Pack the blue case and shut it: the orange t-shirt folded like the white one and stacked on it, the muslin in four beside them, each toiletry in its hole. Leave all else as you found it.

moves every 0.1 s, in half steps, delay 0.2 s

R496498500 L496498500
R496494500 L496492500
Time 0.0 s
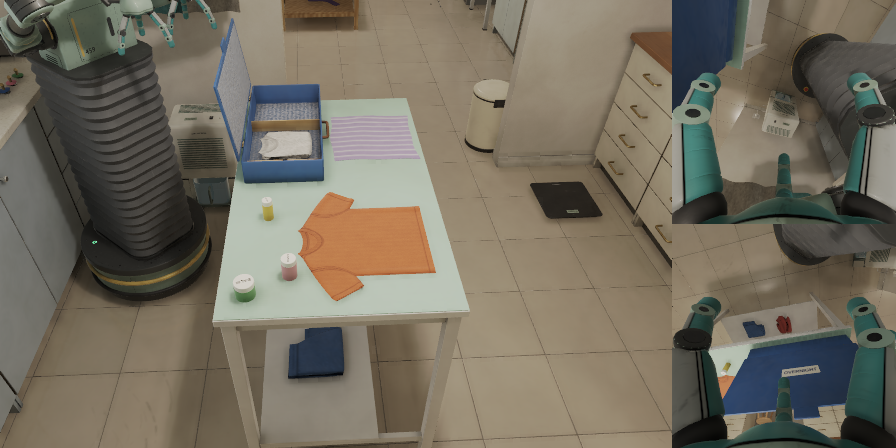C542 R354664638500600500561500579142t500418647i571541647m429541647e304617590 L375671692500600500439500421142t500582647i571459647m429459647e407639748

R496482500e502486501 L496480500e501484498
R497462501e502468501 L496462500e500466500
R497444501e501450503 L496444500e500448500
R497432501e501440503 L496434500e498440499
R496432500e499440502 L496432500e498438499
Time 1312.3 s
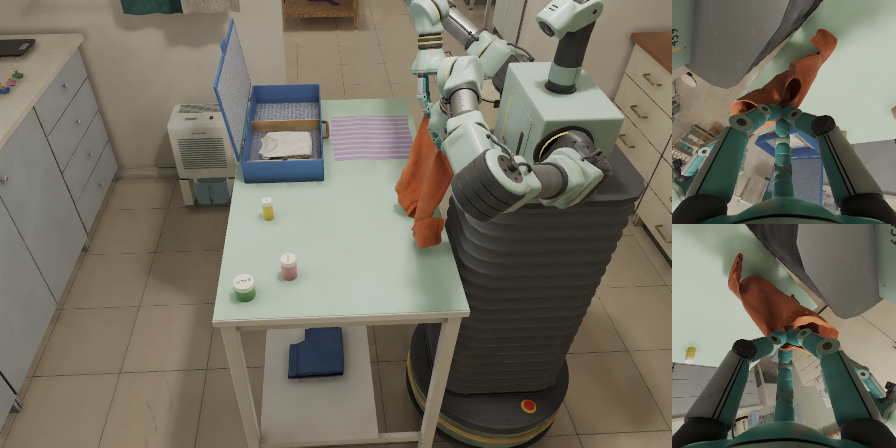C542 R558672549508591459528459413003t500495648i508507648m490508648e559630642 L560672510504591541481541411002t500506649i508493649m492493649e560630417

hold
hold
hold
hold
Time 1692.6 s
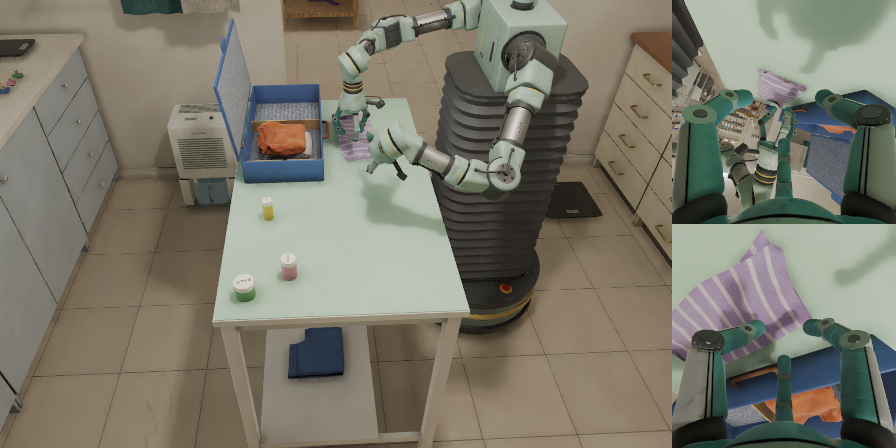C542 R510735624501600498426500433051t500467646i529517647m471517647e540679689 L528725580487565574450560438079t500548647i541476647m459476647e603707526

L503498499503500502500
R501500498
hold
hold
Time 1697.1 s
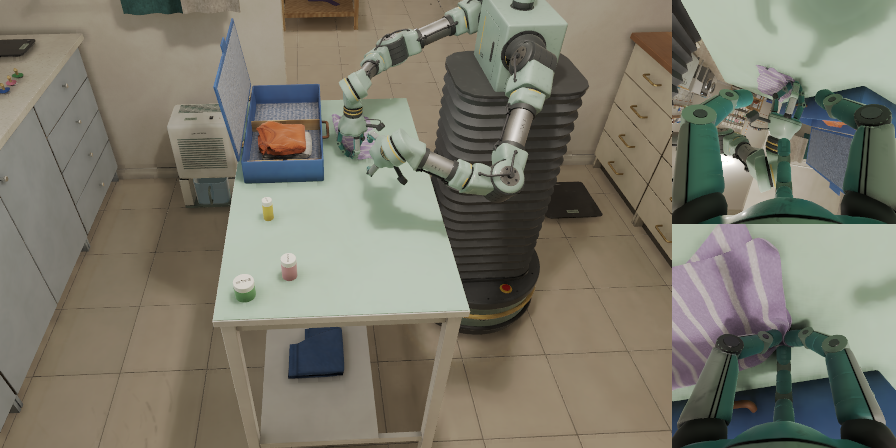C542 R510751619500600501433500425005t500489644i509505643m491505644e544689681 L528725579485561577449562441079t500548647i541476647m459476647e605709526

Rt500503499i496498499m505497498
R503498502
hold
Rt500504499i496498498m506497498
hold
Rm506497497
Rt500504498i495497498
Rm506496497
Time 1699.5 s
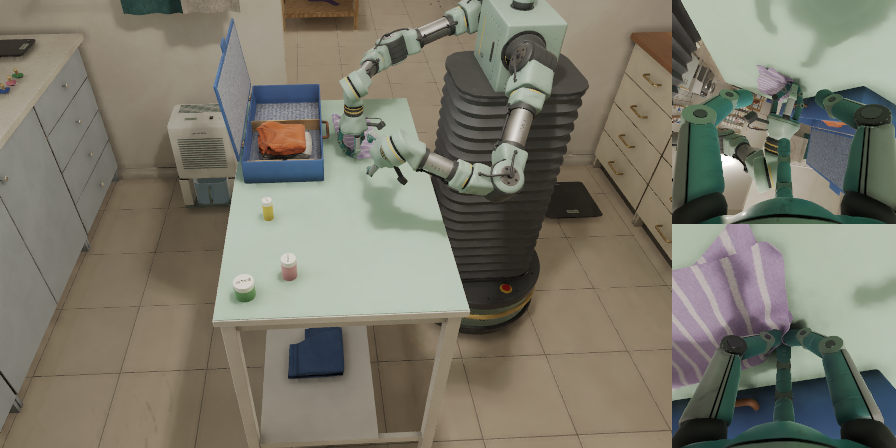C542 R510750619500600501433500425003t500490645i508504644m491505645e544688682 L528725578485561577449562441079t500548647i541476647m459476647e605709526

R508470503
R508470503
R508470503
R510470504
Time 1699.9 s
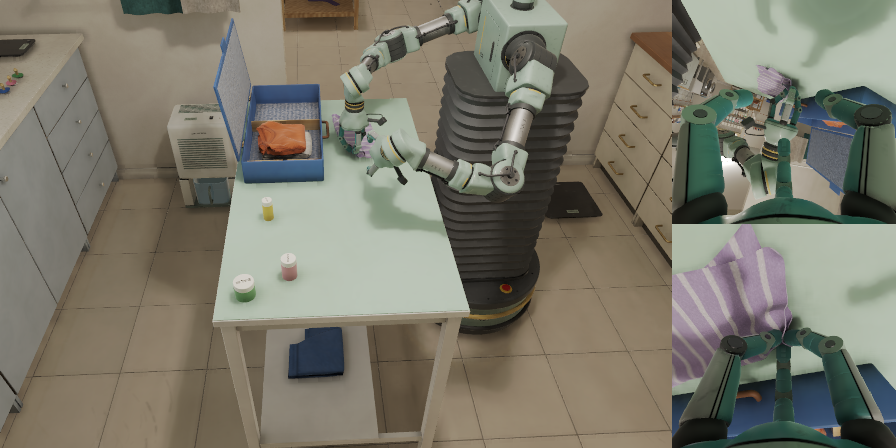C542 R511746619500600501433500425003t500490645i508504644m491504645e543686683 L528725579485561577449562441079t500548647i541476647m459476647e605709526

R510472504
R511474505e498494499
R510476504
R510480504
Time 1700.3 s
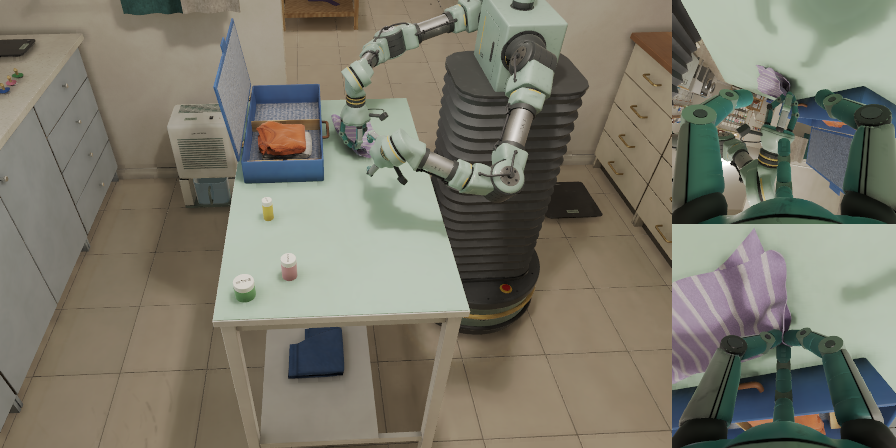C542 R512742619500600501434500425003t500490645i508504644m491504645e542684684 L528725578485561577449562441079t500548647i541476647m459476647e605709526

hold
hold
hold
hold
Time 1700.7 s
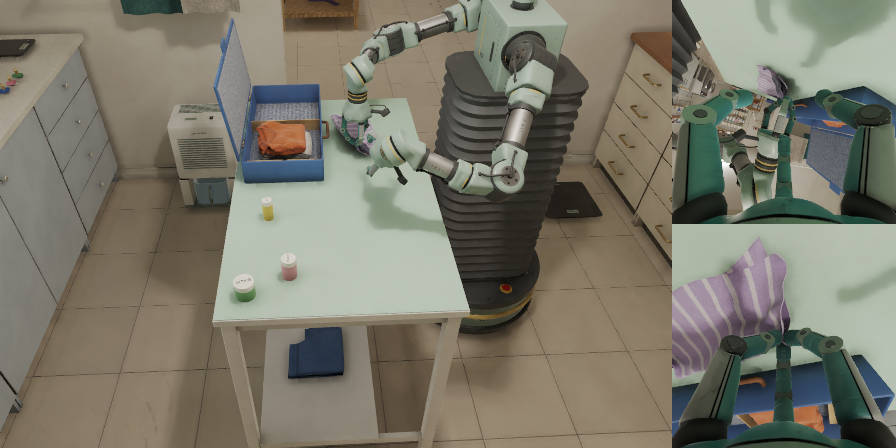C542 R513739620500600500433500425003t500490645i508504644m491504645e541683684 L528725579485561577449562441079t500548647i541476647m459476647e605709526

R506492501498500499500 L502498504
R508486503497500501500 L502498508503500499500
R511482502 L501498510
R512478503496500502500 L501498513504500500500
R514476504494500501500 L501498513504500500500
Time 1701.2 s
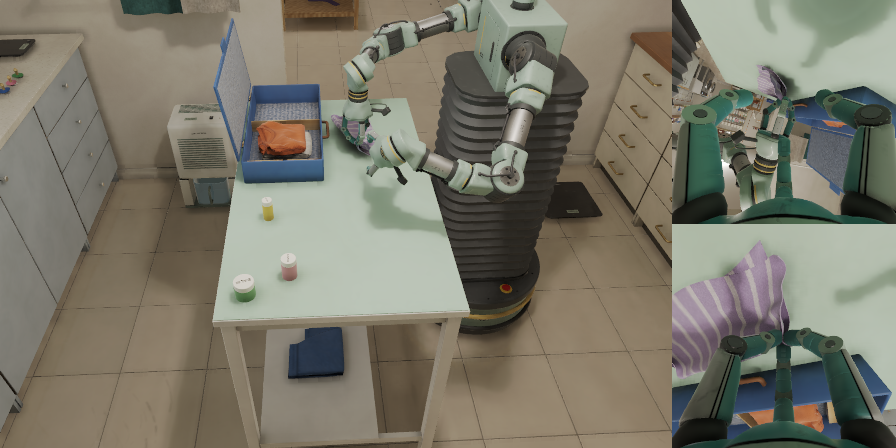C542 R514738620500600500433500425003t500490645i508504644m491504645e541682685 L528725579485561578449563441079t500548647i541476647m459476647e605709526

R514474504493500503500 L501498513504500500500
R514472504493500503500 L502498515504500500500
R517470503493500503500 L502500515506500501500
R517468503493500503500 L501500517
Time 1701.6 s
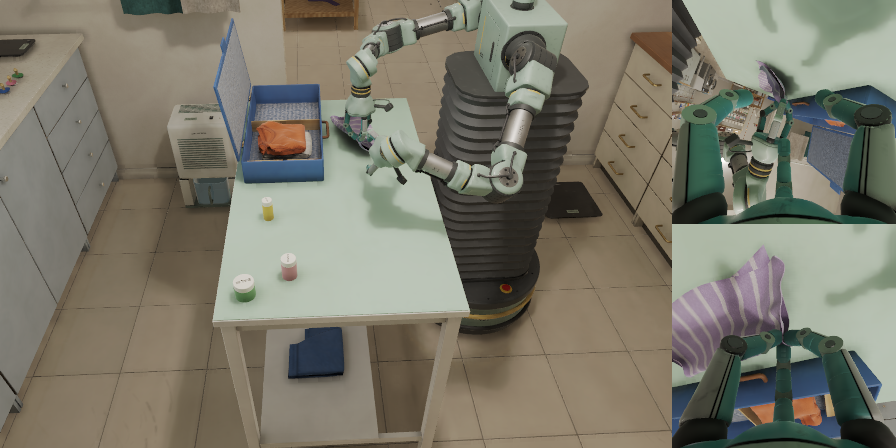C542 R516735620499600497433497425003t500490645i508504644m491504645e540681688 L528725581485559579449564443079t500548647i541476647m459476647e605710527

R516466505493500503500 L501500517506500501500
R516466505493500503500 L500500519506500501500
R516464505493500503500 L502500520506500501500
R517464503492500505500 L502502520506500501500
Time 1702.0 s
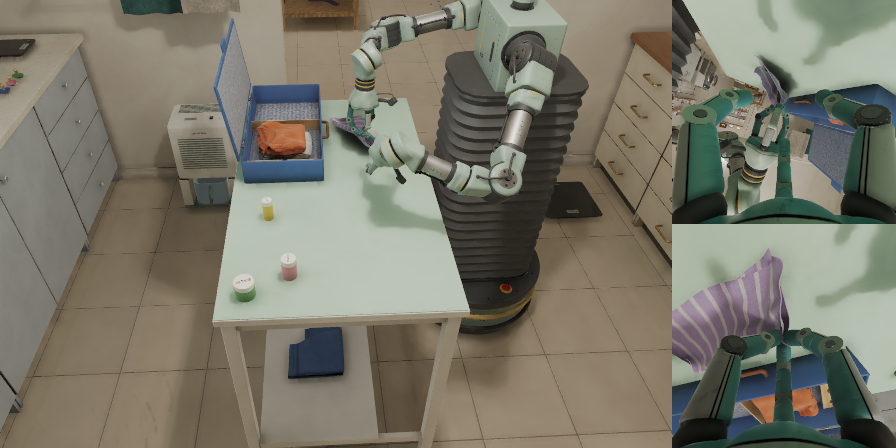C542 R518730620497600493434493426003t500490645i508504644m491504645e539679691 L528725583484556581448566445079t500548647i541476647m459476647e605712528

R517464503491500504500 L503502518506500501500
R517464503491500504500 L503502518506500501500
R514464504491500504500 L502502520506500501500
R515464502491500504500 L502502520506500501500
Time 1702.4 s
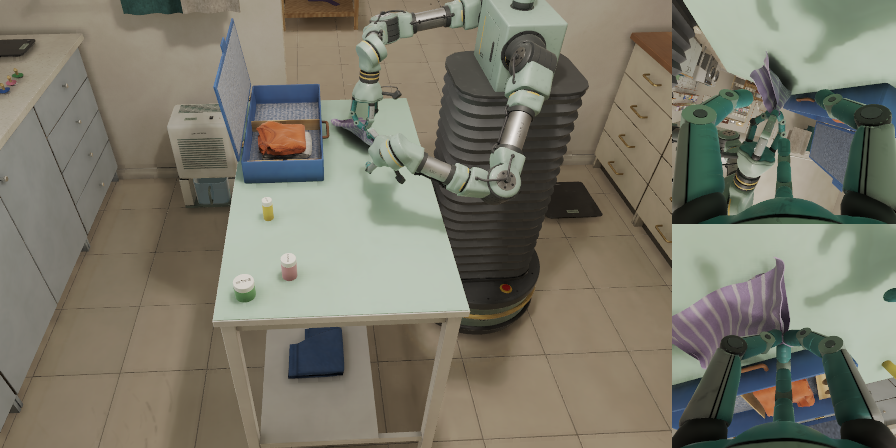C542 R520725620494599489434488426003t500490645i508504644m491504645e538676694 L528726586484553583448567447079t500548647i541476647m459476647e605714529

R515464502491500504500 L500502519506500501500
R513466501491500504500t500505498e499498513 L500504519505500503500
R512466503491500504500 L500504519505500503500
R512468503491500504500 L503504518506500501500
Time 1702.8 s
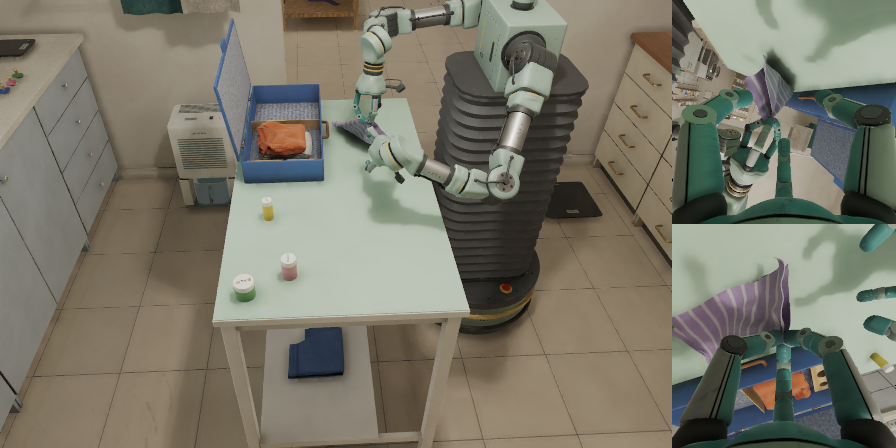C542 R522719620492598484434483427003t500490645i508504644m491504645e537674697 L528727589484550585447569450079t500548647i541476647m459476647e605716531

R512470503492500505500m508496496 L501502517
R511472502492500505500 L502502515504500500500
R508474503493500503500 L500502514
R508476503493500503500 L501502513503500502500
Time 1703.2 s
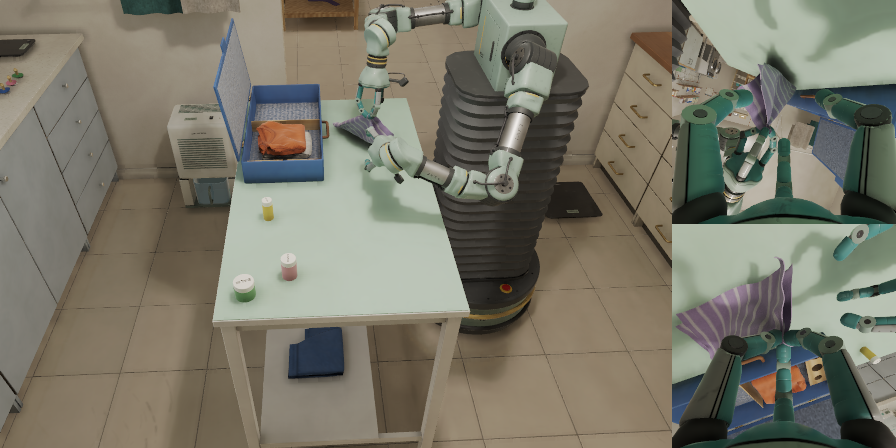C542 R524714620490597479435478428003t500490645i508504644m491504645e537673700 L528728591483547587447570452079t500548647i541476647m459476647e605719533

R506480501 L501502513
R506486501 L502500508502500501500
hold
hold
